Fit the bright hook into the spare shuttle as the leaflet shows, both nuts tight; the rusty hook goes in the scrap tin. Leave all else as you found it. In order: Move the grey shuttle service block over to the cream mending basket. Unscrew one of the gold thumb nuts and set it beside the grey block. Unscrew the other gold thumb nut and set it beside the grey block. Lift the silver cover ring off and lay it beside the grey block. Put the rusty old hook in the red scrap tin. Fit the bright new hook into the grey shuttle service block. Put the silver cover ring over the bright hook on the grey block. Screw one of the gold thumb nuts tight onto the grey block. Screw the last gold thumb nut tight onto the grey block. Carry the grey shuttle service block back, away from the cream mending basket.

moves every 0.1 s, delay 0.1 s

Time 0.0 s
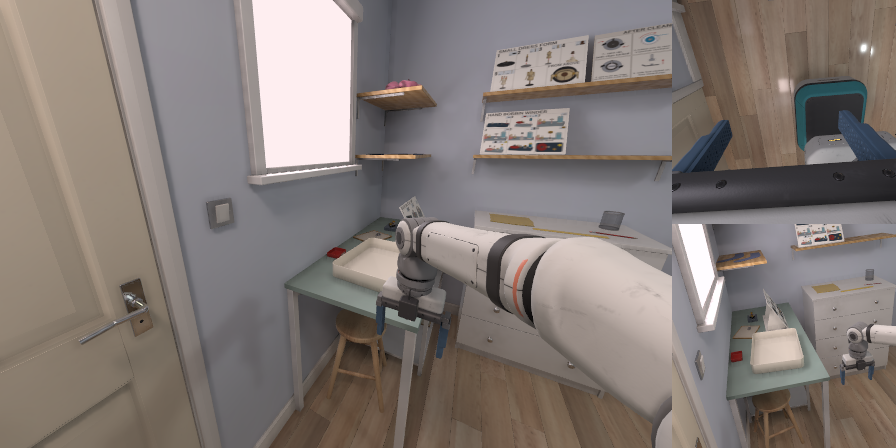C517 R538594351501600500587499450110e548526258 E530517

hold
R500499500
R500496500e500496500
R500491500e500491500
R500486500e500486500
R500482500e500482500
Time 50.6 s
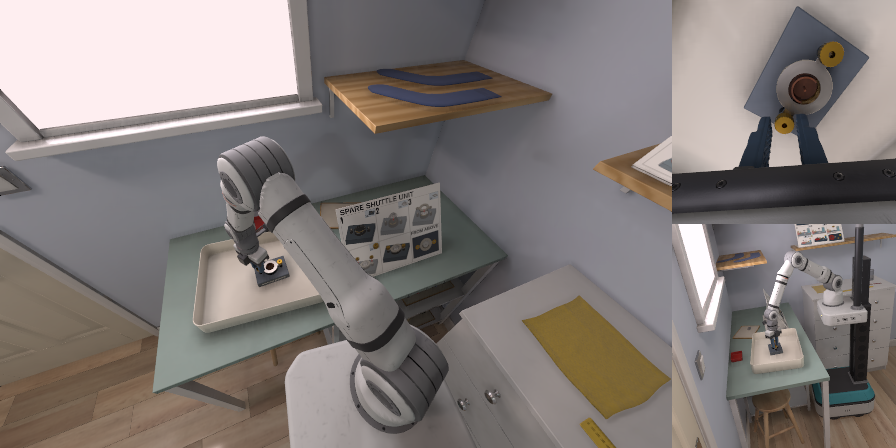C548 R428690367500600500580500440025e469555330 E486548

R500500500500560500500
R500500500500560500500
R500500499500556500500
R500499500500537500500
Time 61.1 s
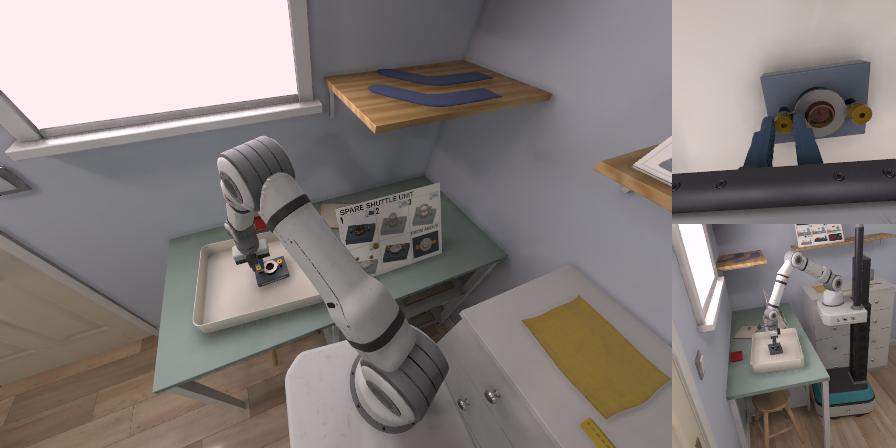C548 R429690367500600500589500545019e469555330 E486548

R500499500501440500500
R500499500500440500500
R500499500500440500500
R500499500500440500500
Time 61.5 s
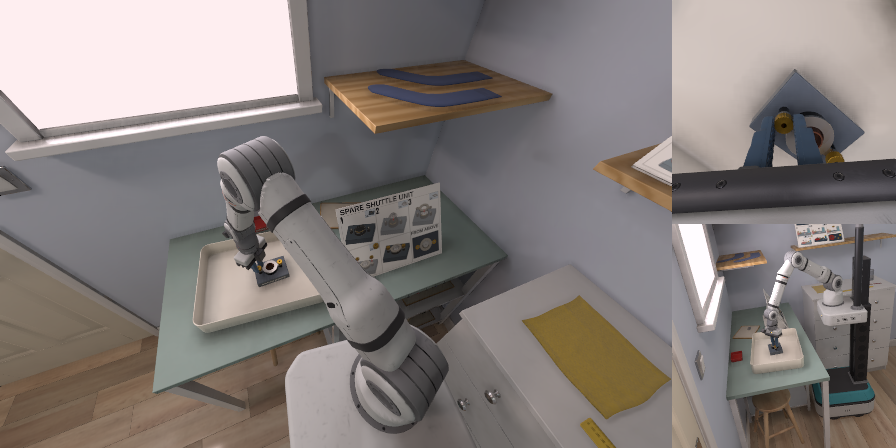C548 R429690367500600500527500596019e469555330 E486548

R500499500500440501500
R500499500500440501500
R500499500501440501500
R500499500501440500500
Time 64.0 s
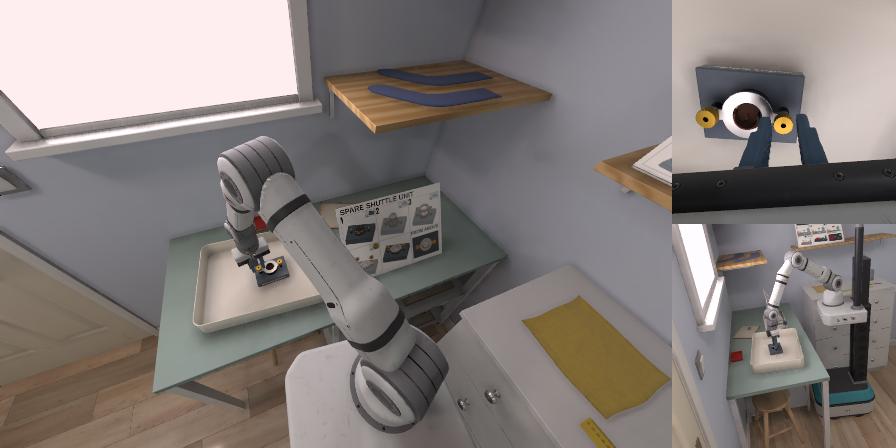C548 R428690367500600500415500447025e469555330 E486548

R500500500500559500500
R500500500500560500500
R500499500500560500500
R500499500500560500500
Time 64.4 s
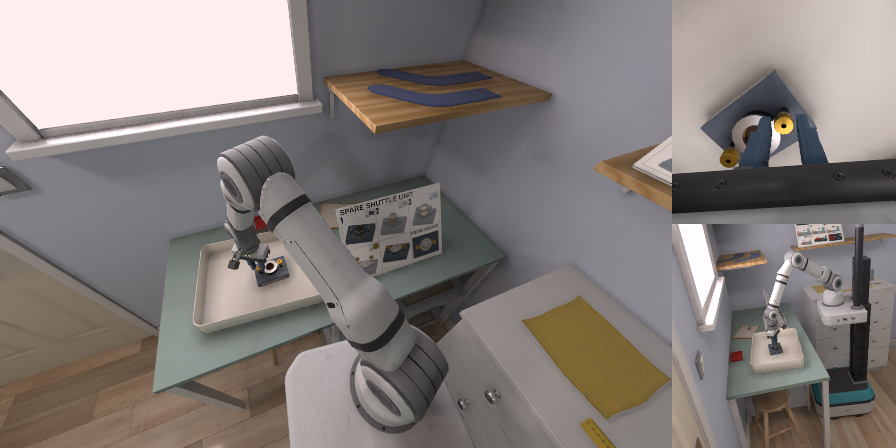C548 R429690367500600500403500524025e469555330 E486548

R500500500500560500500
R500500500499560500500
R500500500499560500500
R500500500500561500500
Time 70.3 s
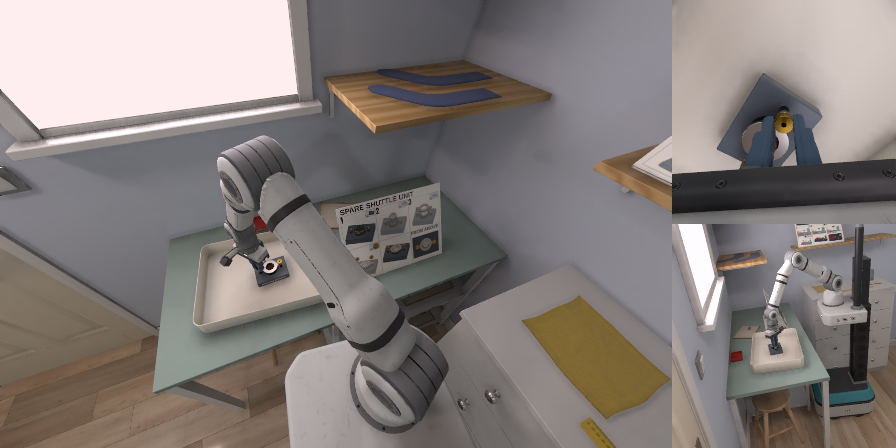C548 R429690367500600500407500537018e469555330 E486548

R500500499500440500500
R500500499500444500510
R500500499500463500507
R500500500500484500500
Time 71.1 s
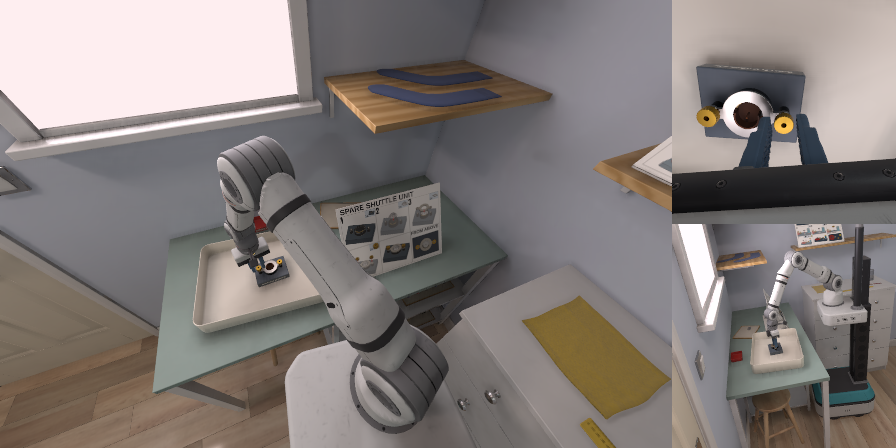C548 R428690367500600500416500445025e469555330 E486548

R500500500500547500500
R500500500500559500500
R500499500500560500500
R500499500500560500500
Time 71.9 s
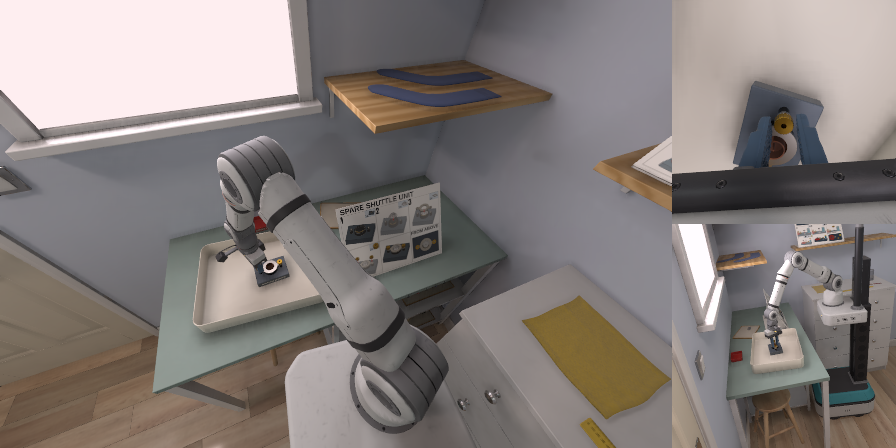C548 R428690367500600500436500576025e469555330 E486548

R500500500500560500500
R500500500500560500500
R501500500500560500500
R500500500500560500500
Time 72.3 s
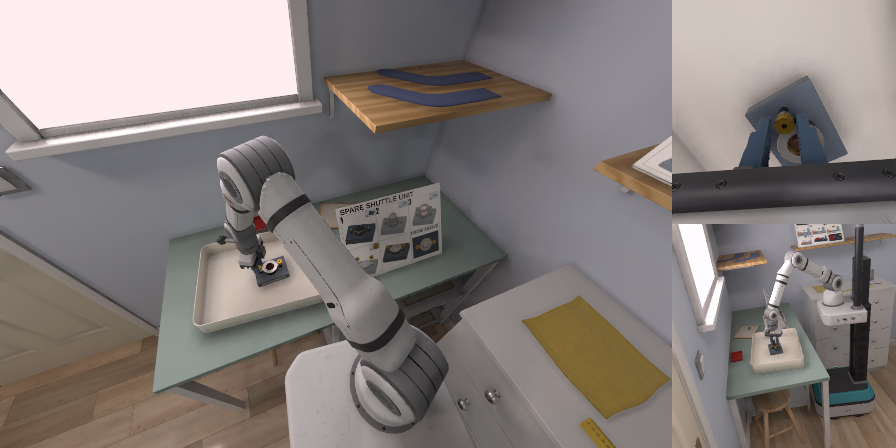C548 R428690367500600500523500597025e469555330 E486548

R500500500499560500500
R500500500499560500500
R500499500500561500500
R500499499500560500500
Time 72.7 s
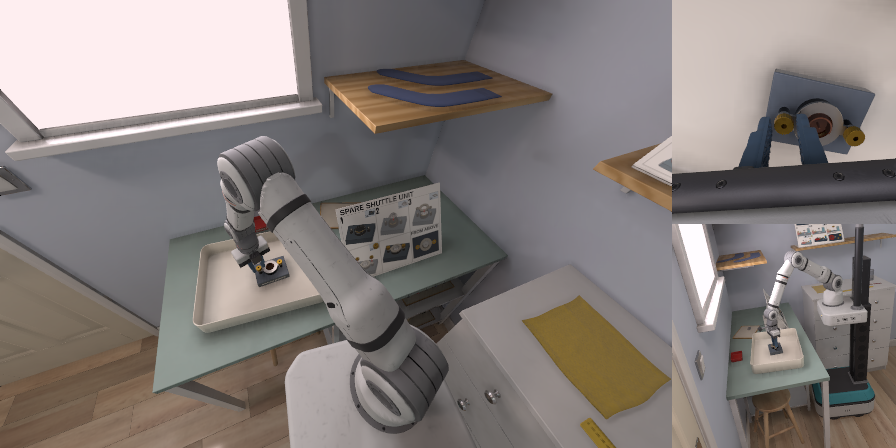C548 R429690367500600500582500557025e469555330 E486548

R500499499500560500500
R501500500500560500500
R500500500500560500500
R500500500500560501500
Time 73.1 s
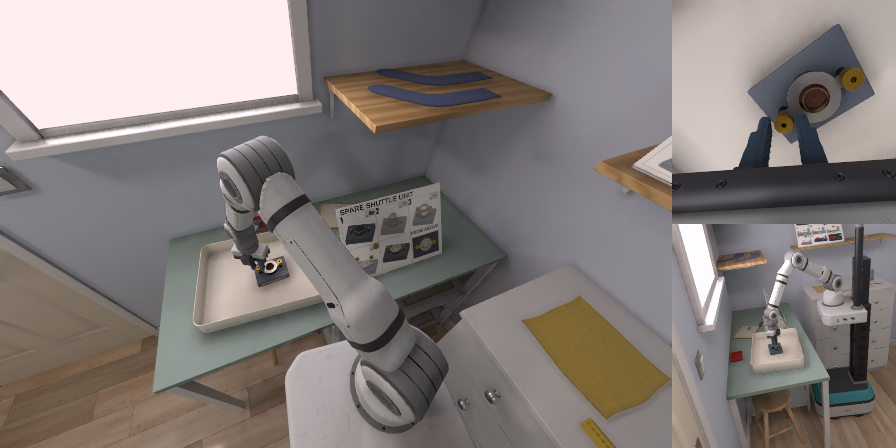C548 R429690367500600500597500477025e469555330 E486548

R500500500500560501500
R501500500500560500500
R500500500499560500500
R499500500499560500500
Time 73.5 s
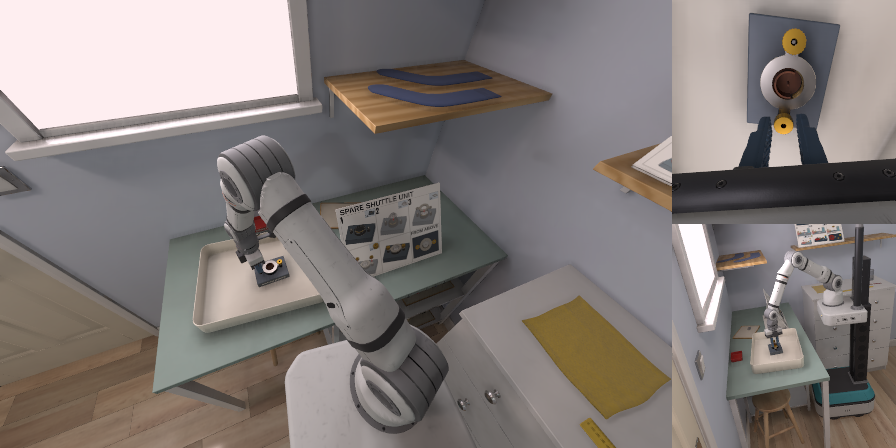C548 R429690367500600500548500412025e469555330 E486548

R500500500500557500500
R500500500500537500500
R500499499500516500500
R500499500
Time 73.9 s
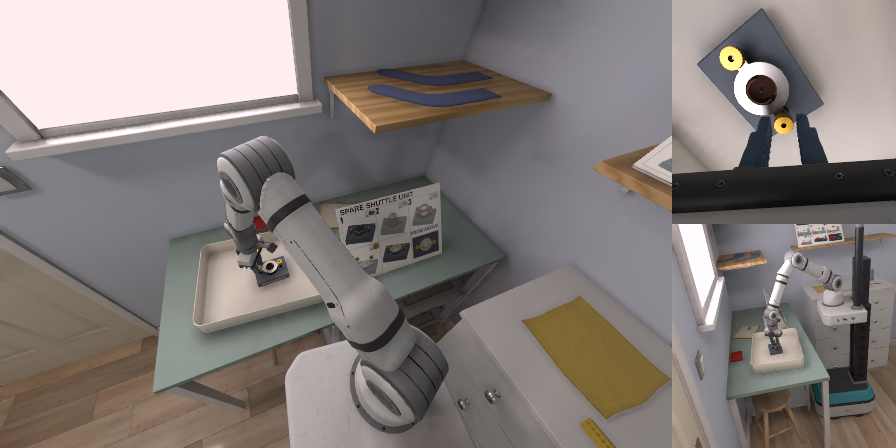C548 R428690367500600500486500401025e469555330 E486548

R500500500500500500488
hold
hold
hold
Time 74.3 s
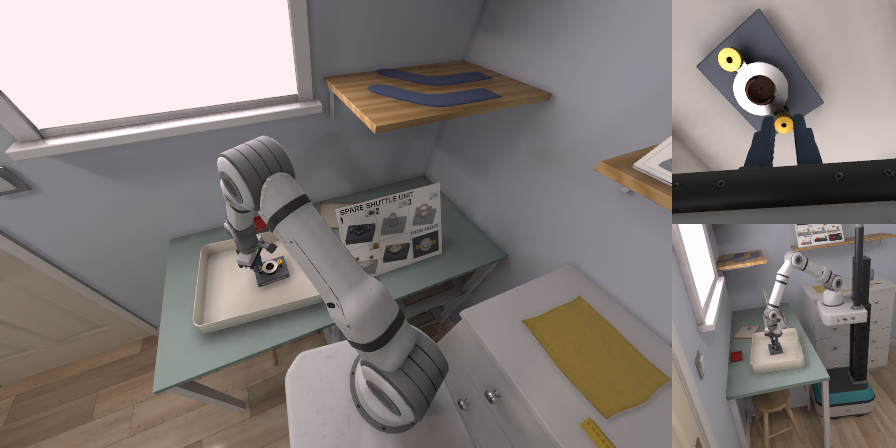C548 R428690367500600500485500401018e469555330 E486548

hold
R501500500500500500494
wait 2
R501500500500476500500
R501500500501453500500
R501500500501440500500
R501500500501440500500
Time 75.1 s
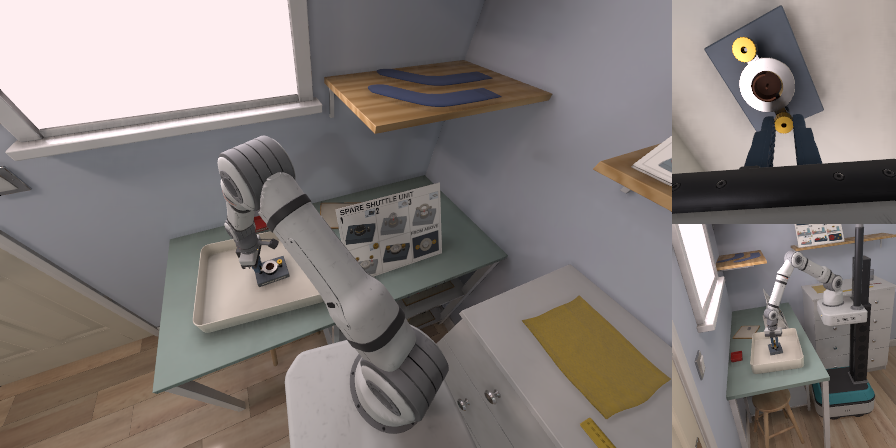C548 R428690367500600500515500401018e469555330 E486548

R501499500500439500500
R500499500501439500500
R500499500501439500500
R500499500501439500500
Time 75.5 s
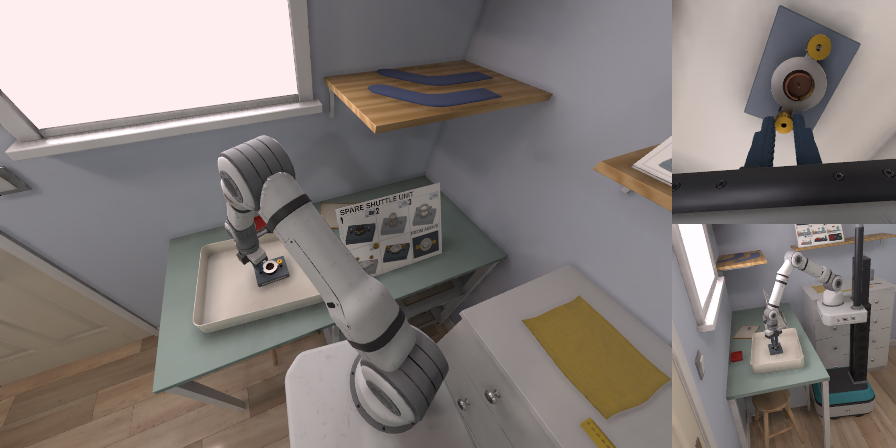C548 R429690367500600500589500454018e469555330 E486548

R500499500500440500500
R500499500500440500500
R500499500501440500500
R500499500501440500500
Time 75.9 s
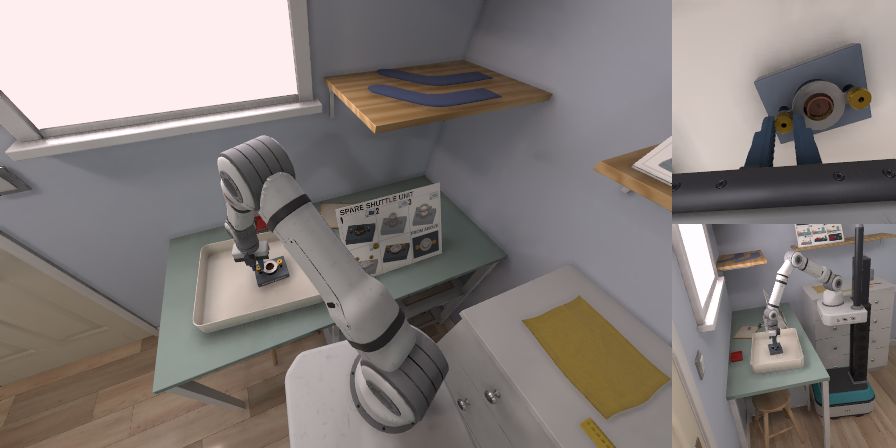C548 R429690367500600500597500525018e469555330 E486548

R500499500501440500500
R500499500500440500500
R500499500501440500500
R500499500501440500500
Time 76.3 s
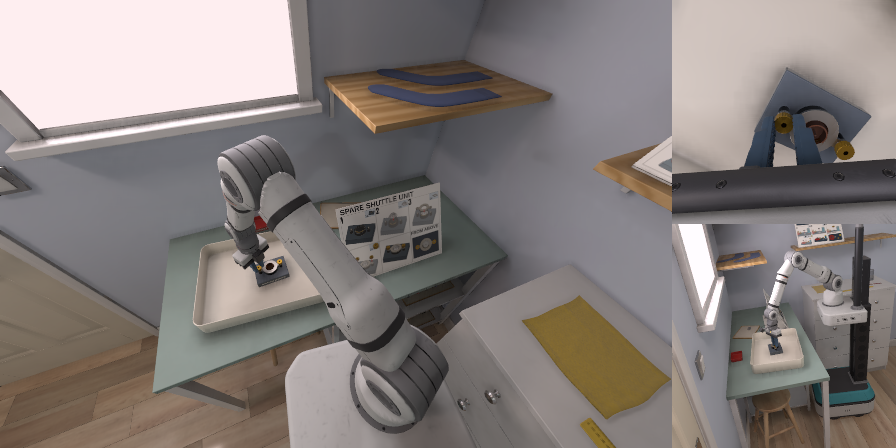C548 R429690367500600500546500589018e469555330 E486548

R500499500501439500500
R499499500500440500500
R499499500501440500500
R500499500501440500500
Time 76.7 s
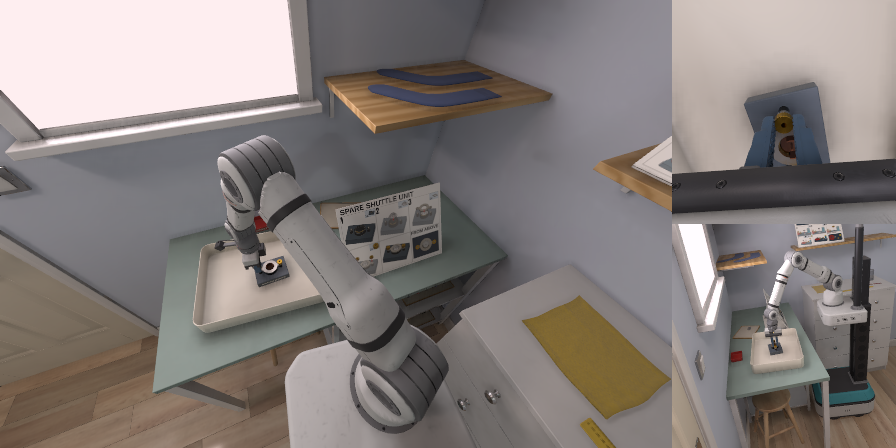C548 R429690367500600500465500594018e469555330 E486548

R500499499501439500500
R500499499500440500500
R500499499500440500500
R500499499500440500500
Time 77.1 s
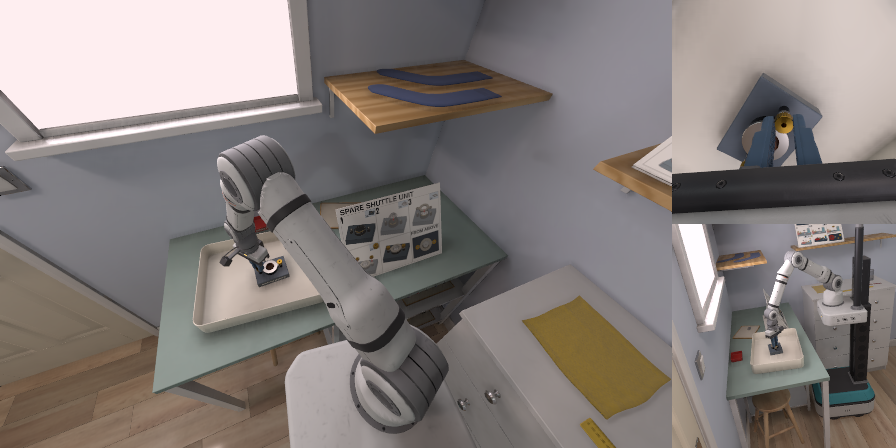C548 R429690367500600500407500537018e469555330 E486548

R500499499500440500500
R500499499500444500500
R500498500500463500500
R500497500500484500500
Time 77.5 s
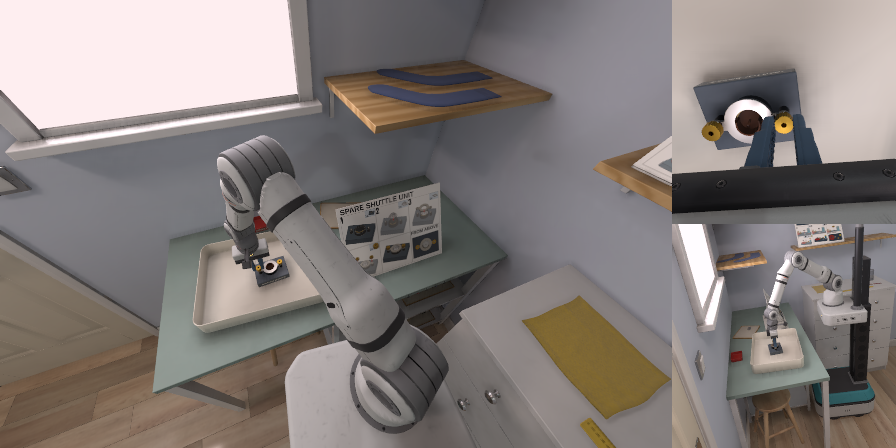C548 R428689367500600500409500458018e469554330 E486548

hold
hold
hold
R500497500
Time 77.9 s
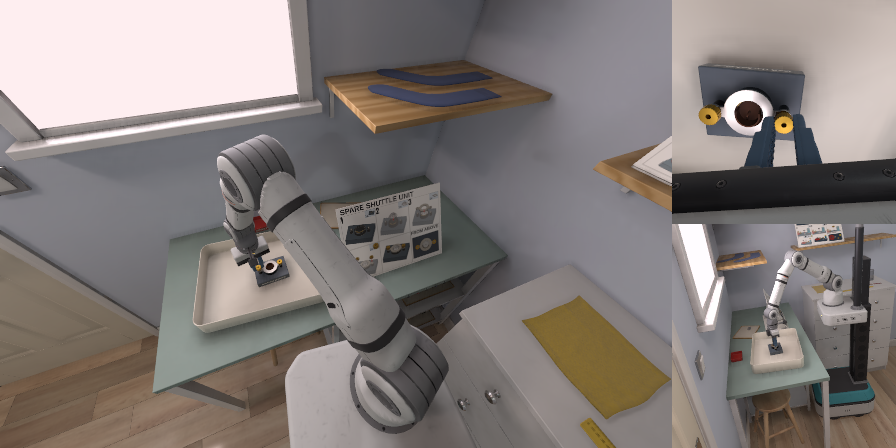C548 R428689367500600500416500445018e469554330 E486548

R500494499500501500500
R499491499500508500500
R496490500500516500500
R488492501500529500500
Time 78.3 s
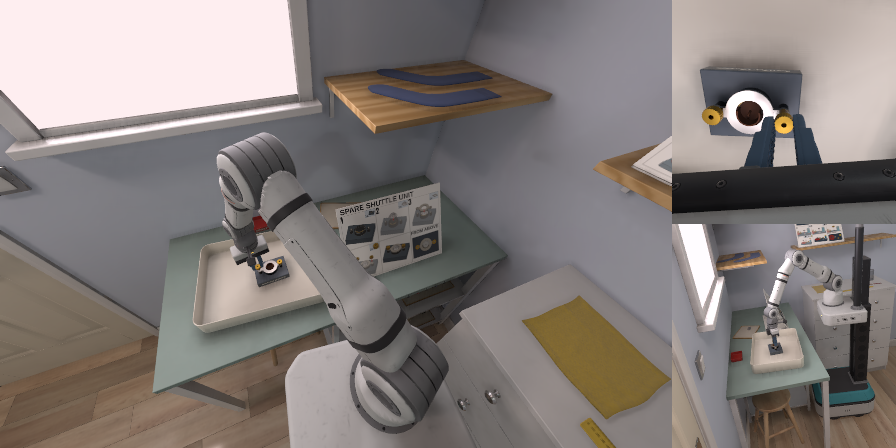C548 R428686367500600500413500451018e470553329 E486548

R479496500500539500500
R473500499499544500500
R472500499500546500500
R475504500500547500500
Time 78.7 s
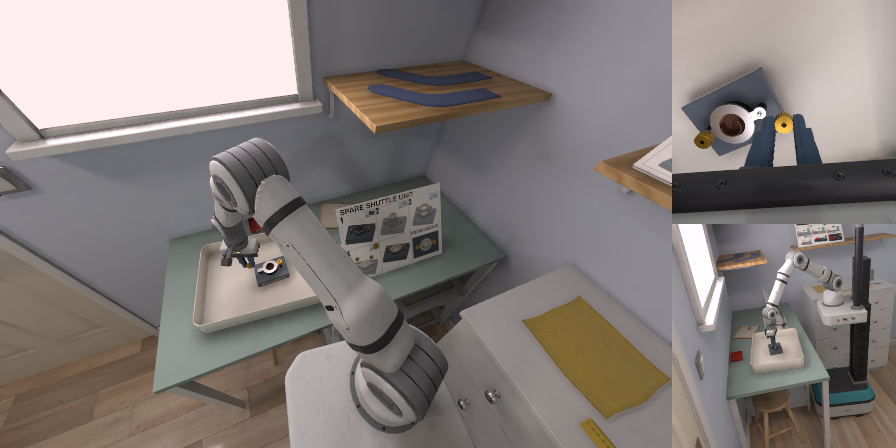C548 R420685367500600500400500502018e467554328 E486548

R480508500500547501500
R486516500500546501500
R493521500500546500500
R497524500499545500500
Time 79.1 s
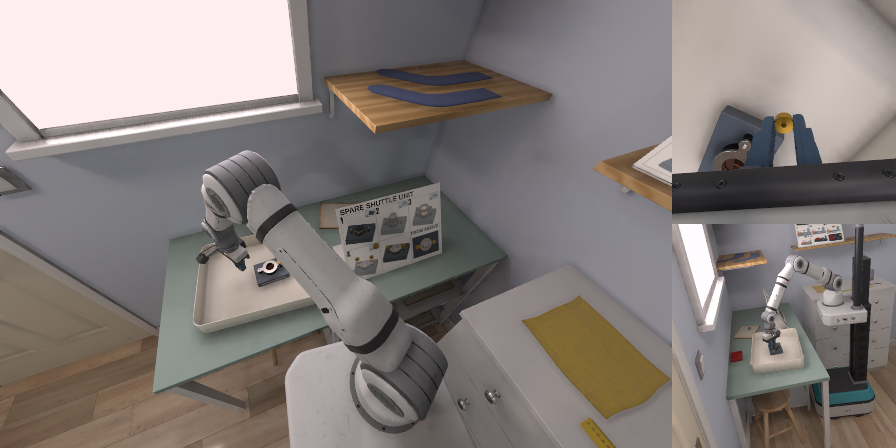C548 R412689367500600500422500562018e462560328 E486548

R499522500500541500500
R500517500500533500500
R500511499500524500500
R500508500500514501500
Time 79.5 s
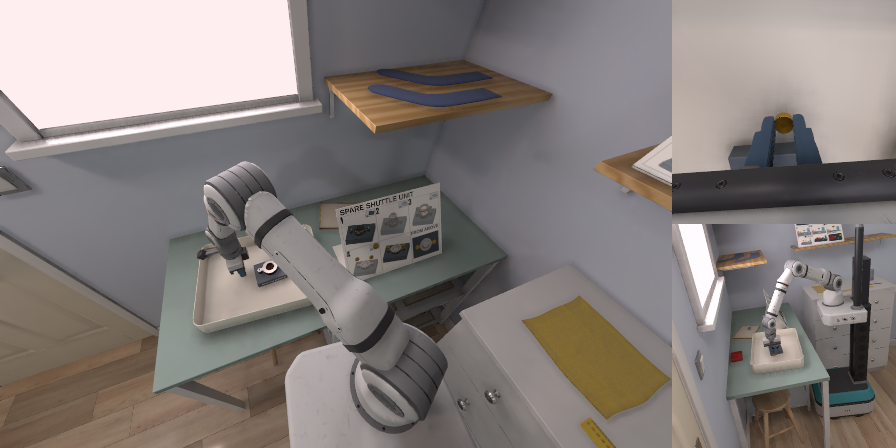C548 R412698367500600500467500594018e459567330 E486548

R500508500
R501509500500501500500
R500508500500500499512
hold
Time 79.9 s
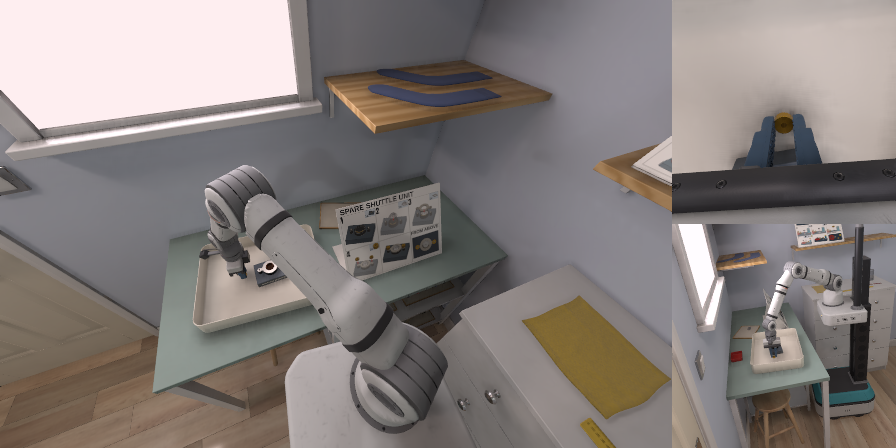C548 R412701367500600500472500596018e458569331 E486548

R500501500500500500500
hold
hold
hold
R500494500
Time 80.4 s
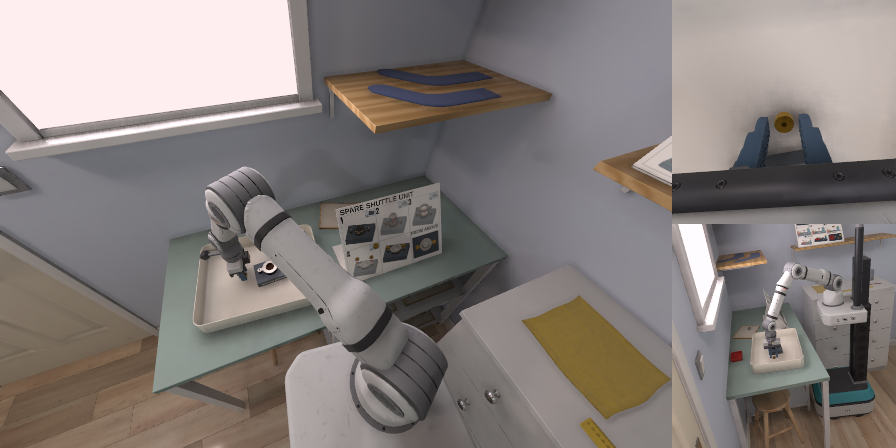C548 R412702367500600500472500596030e458570331 E486548

R500488500500502500504
R500482500500511500500
R501480499500523500500
R501476500500536500500
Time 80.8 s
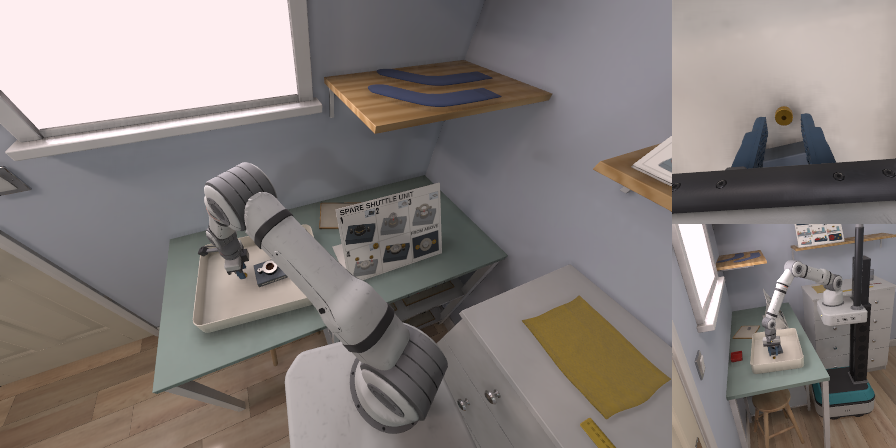C548 R412697367500600500481500598034e459567330 E486548

R503472500500545500500
R509474502499549500500
R515480503499549500500
R519487505500549500500
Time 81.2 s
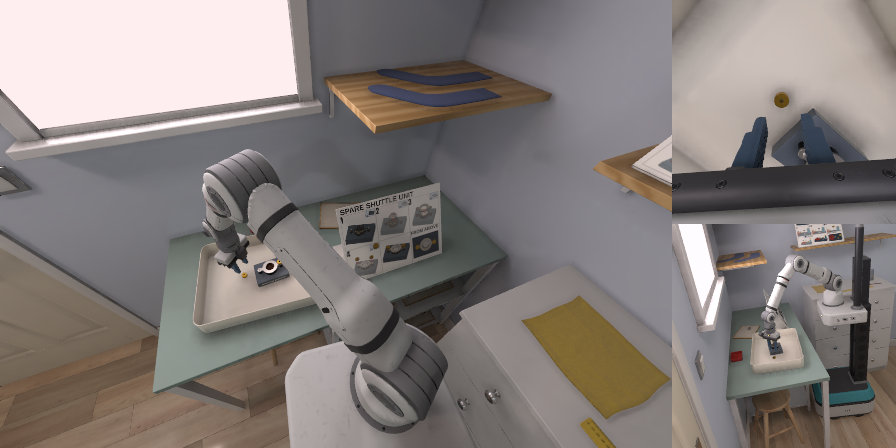C548 R414687367500600500541500591034e463559328 E486548

R522492505500549500500
R526496505499549500500
R529498506499549500500
R531500507500549500500
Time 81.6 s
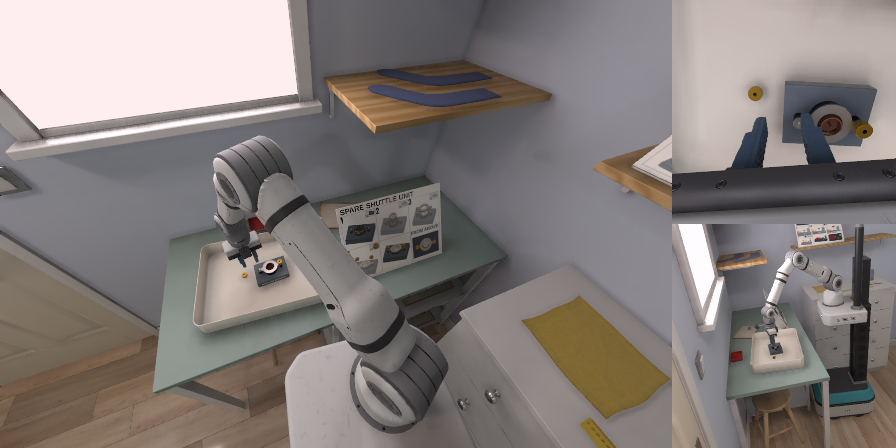C548 R424684369499600500590501544034e468554329 E486548

R532500507500550499500
R532500507499550500500
R532500507499549500500
R529500507500545500500
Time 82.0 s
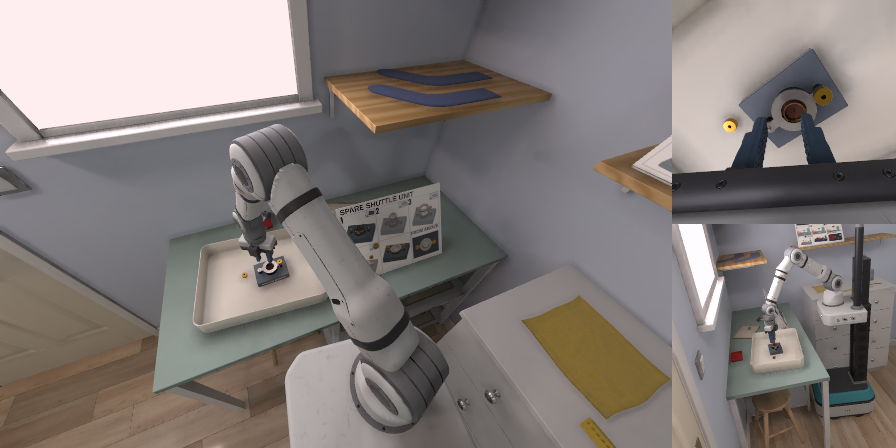C548 R436684372499600500597501477034e474550331 E486548

R525499506500539499500
R519500503500529499500
R513500503500519500500
R506500501500509500500
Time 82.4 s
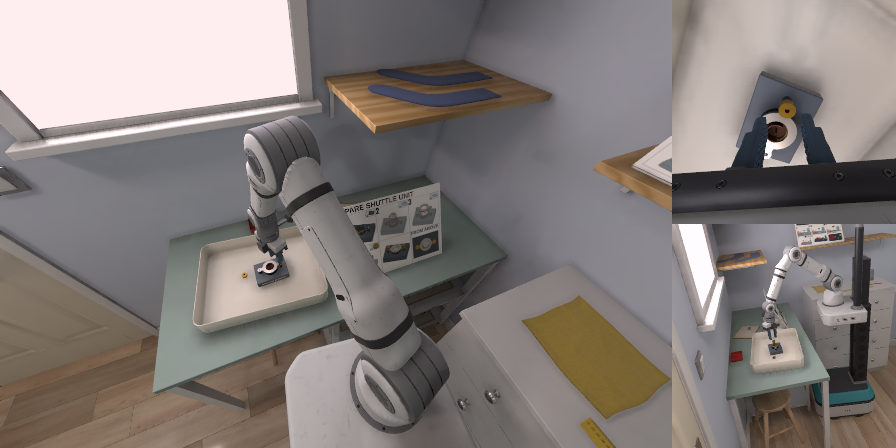C548 R446684374500600500575500434034e480548333 E486548

R502499501500503500500
hold
hold
R500505499500500500494
R500511499
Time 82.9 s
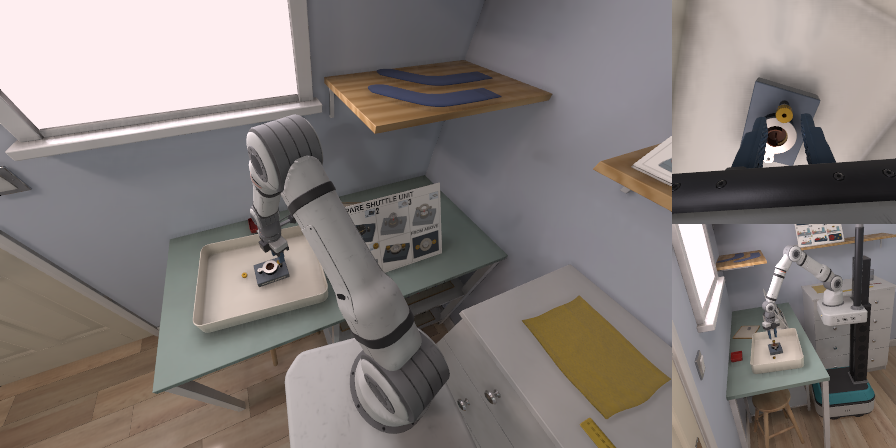C548 R447684375500600500571500430034e481548334 E486548

R500514499
R500512500
R500509500
R499507500
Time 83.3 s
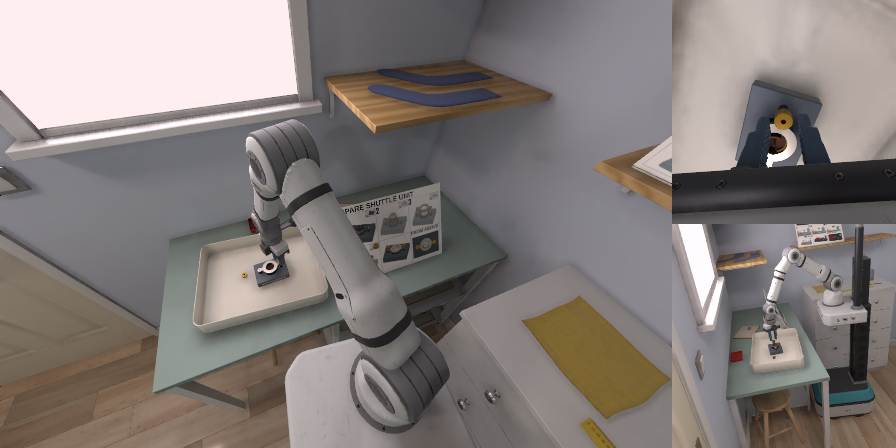C548 R447688374500600500571500430028e479551335 E486548

R500505500
hold
hold
R500499499500500500481
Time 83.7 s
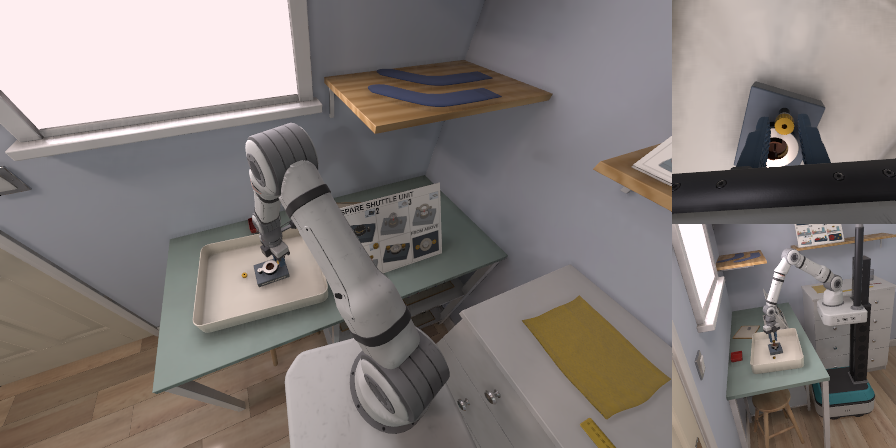C548 R447691375500600500571500430028e478552336 E486548

hold
hold
R500500500
hold
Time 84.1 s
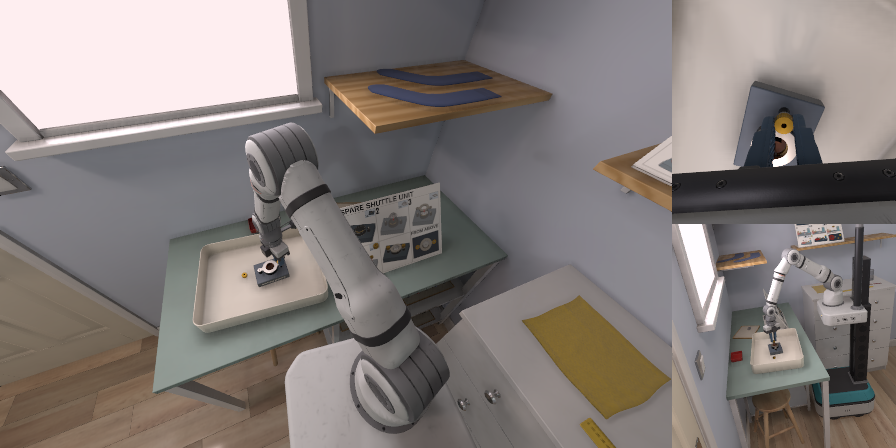C548 R446690374500600500571500430018e478552336 E486548

hold
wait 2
R500500500500478500500
R500500500500456500500
R500500500500444500500
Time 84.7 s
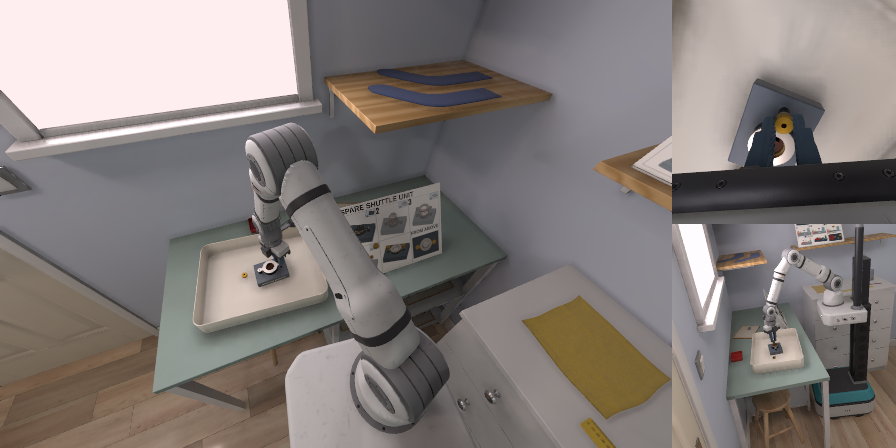C548 R446690375500600500583500444018e478552336 E486548

R500500500501443500500
R500500500501443500500
R500500500501443500500
R500500500500443500500
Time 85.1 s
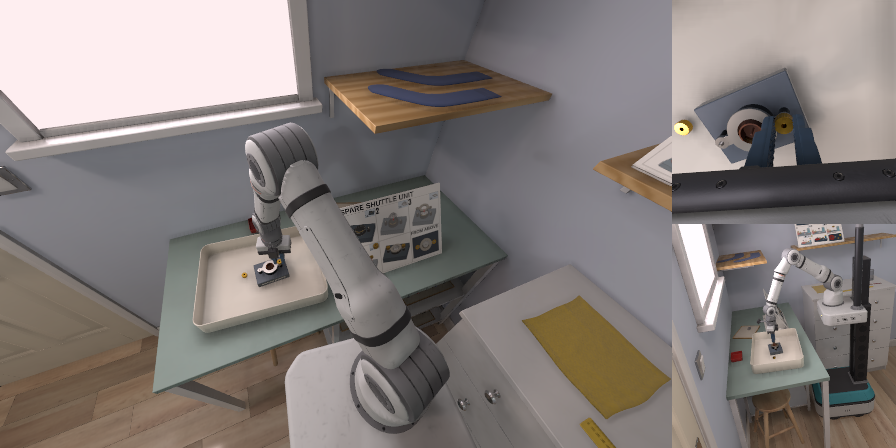C548 R446690375500600500598500519018e478552336 E486548

R500500500500443500500
R500500500500443500500
R500500500501443500500
R500500500501443500500
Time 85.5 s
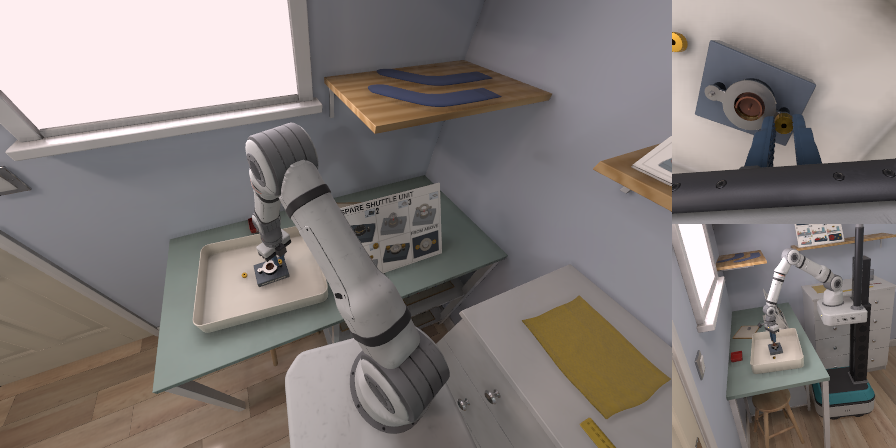C548 R446690375500600500555500583018e478552336 E486548

R500500500501443500500
R500500500500443500500
R500500500501443500500
R500500500501443500500
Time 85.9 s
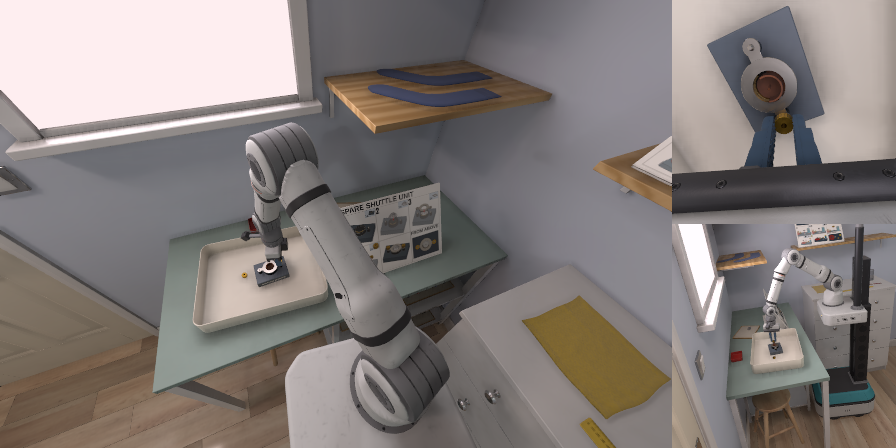C548 R446690375500600500479500598017e478552336 E486548

R500500500501443500500
R500500500501443500500
R500500500501443500500
R500500500501443500500
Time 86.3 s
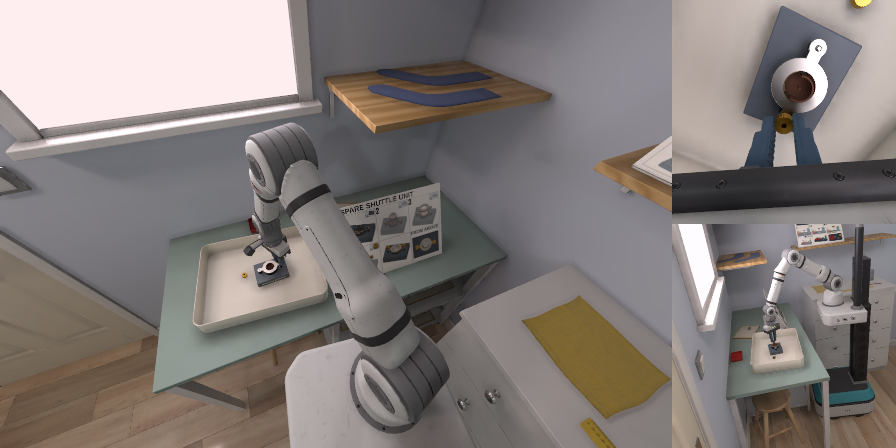C548 R446690375500600500411500546018e478552336 E486548

R500500500500443500500
R500500500500443500500
R500500500500447500510
R500500500500465500507
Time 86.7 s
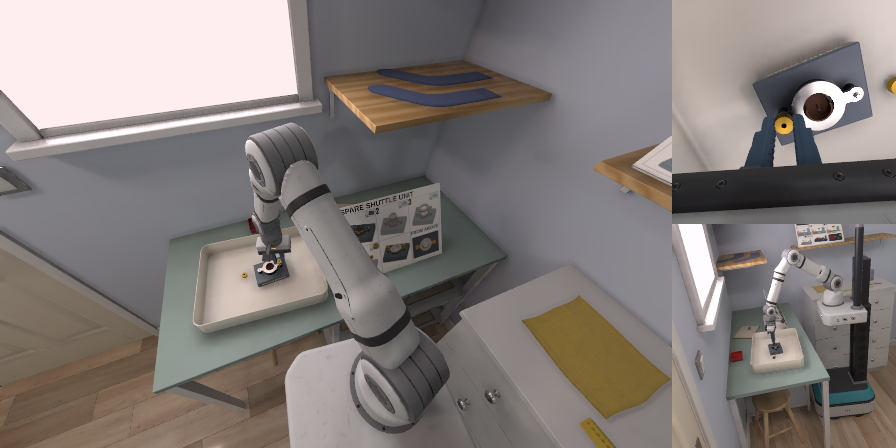C548 R446690375500600500405500470017e478552336 E486548

R500500500500485500500
hold
hold
hold
R500500500500523500500
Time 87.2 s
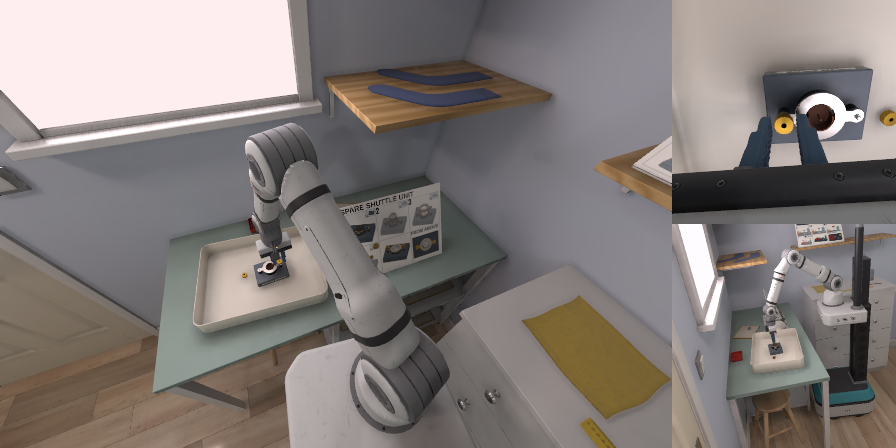C548 R446690375500600500409500458024e478552336 E486548

R500500500500547500500
R500500499500560500500
R500499499500560500500
R500499500500560500500
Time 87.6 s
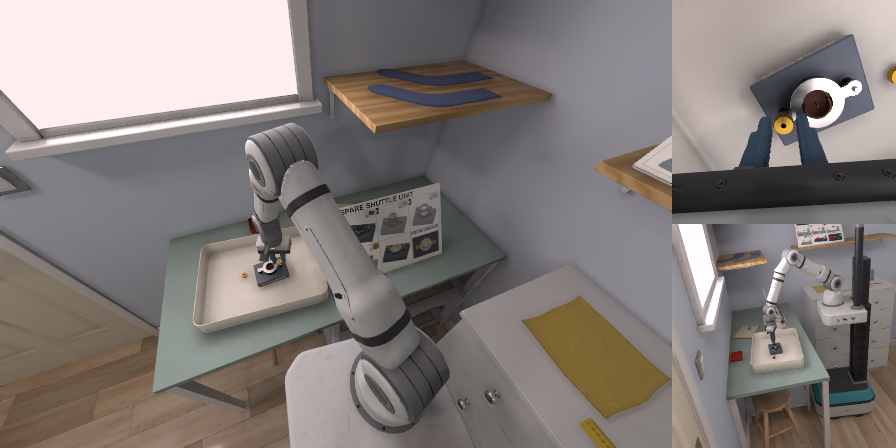C548 R446690375500600500400500507024e478552336 E486548

R500500500500560500500
R500500500500560500500
R500500500500560500500
R500499500500560500500
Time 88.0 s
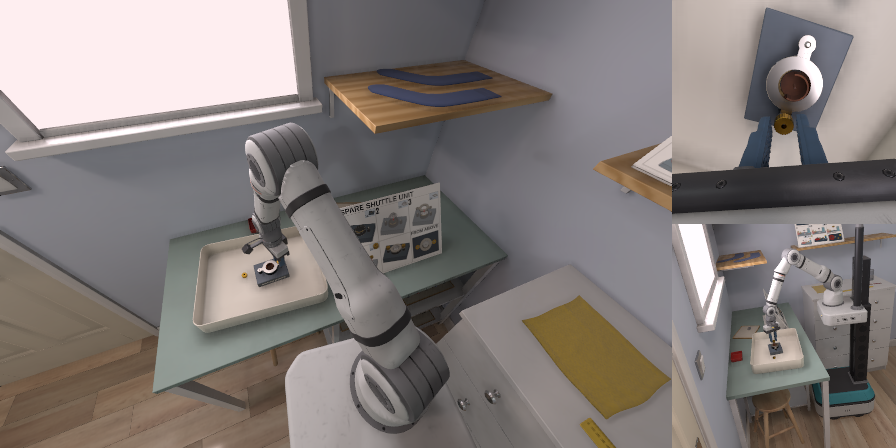C548 R446690375500600500447500585024e478552336 E486548

R501500500500560500500
R500500500500560501500
R500500500500560501500
R500499500499560500500
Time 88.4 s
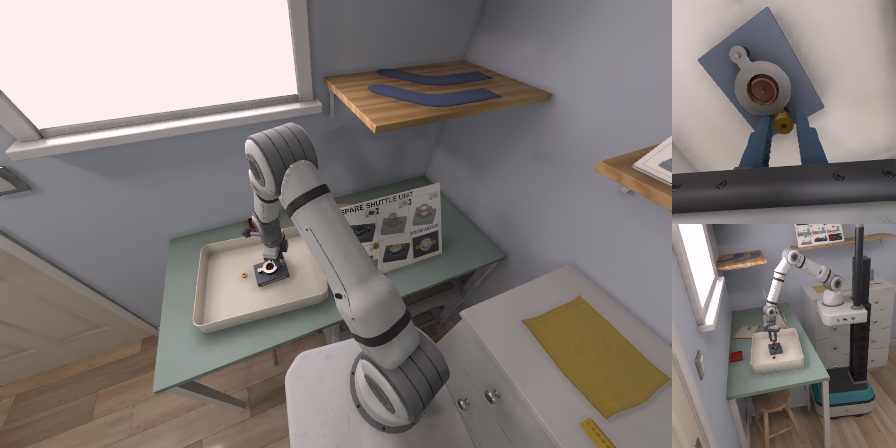C548 R446690375500600501517499599024e478552336 E486548

R500500500499560500500
R500500500499560500500
R501500499500560500500
R500499500500560500500
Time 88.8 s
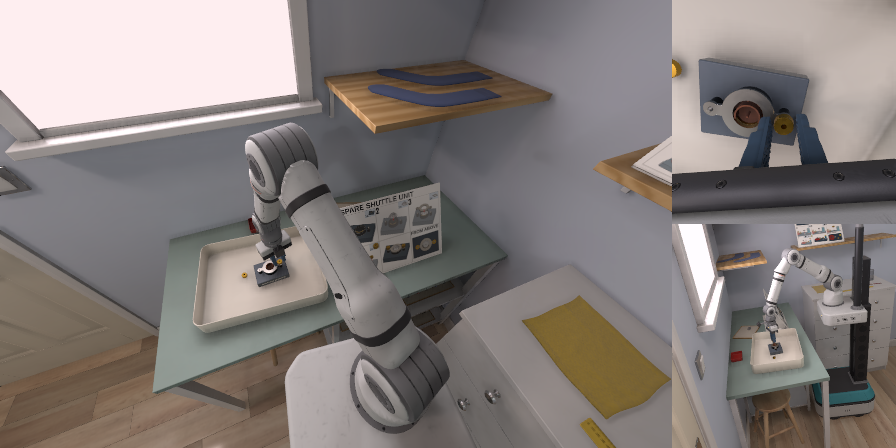C548 R446690375500600500584500554024e478552336 E486548

R500500499500560500500
R500500500500560501500
R500500500500560501500
R500499500500560500500
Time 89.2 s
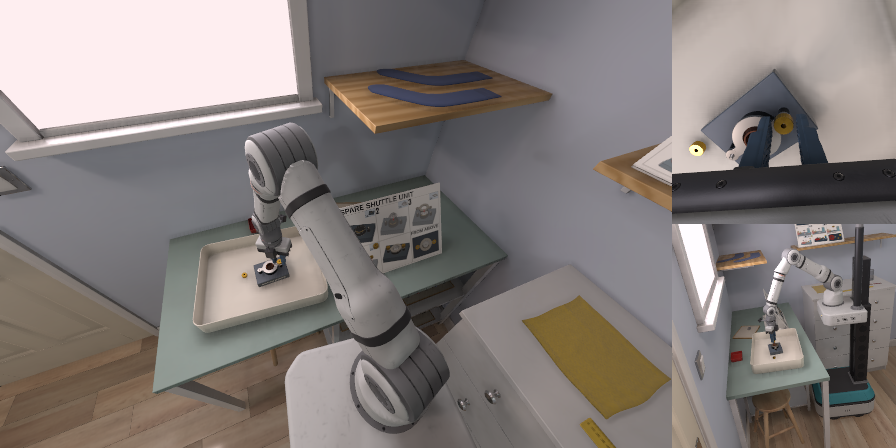C548 R447690374500600500596500474024e478552336 E486548

R500500500499560500500
R500500500499560500500
R500500500500561501500
R500499500500560500500
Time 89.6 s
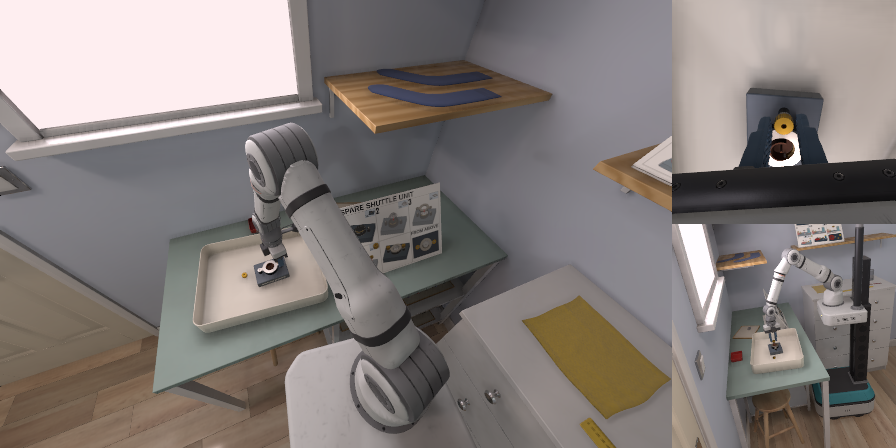C548 R446690375500600500536500407024e478552336 E486548

R500500499500556500500
R500500500500537500500
R501500499500516500500
hold
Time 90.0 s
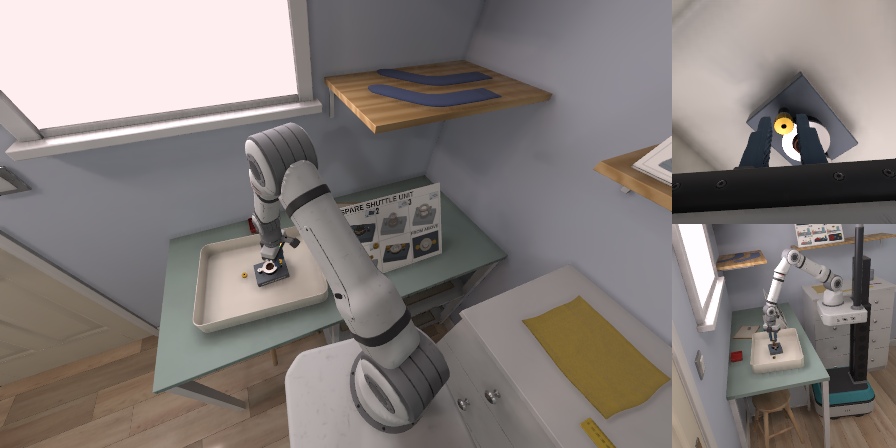C548 R446690374500600500475500403024e478552336 E486548

R500499500500500500488
hold
hold
hold
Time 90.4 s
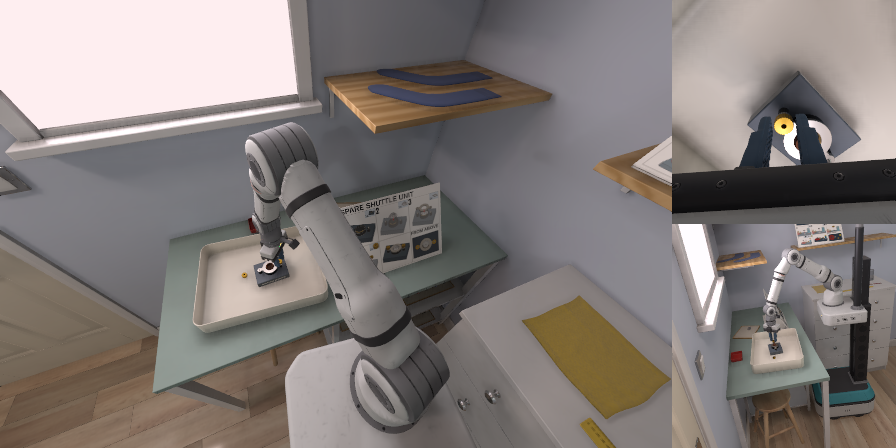C548 R447690374500600500472500404019e478552336 E486548

hold
hold
R500500500500477500494
R500500500500453500500
